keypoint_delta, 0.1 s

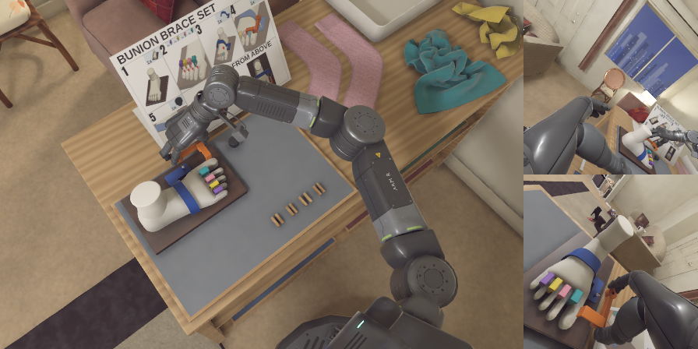R -177 926 486, -10 99 14, -82 0 -57, 73, tips 16 5 125, 24 94 128, 6 92 125, -10 43 56, -22 42 51. L -304 781 -35, 38 21 90, 92 -2 -38, 96, tips 15 12 123, 21 -106 124, 4 -106 125, -13 -107 122, -28 -104 102. Base. Camera 1019, 0 91 41, 100 0 0

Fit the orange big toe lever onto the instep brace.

R503504496487500493512500508t500519499i500497501m500484498r500500500l501500500 L500500500500501500500501500 B500500500
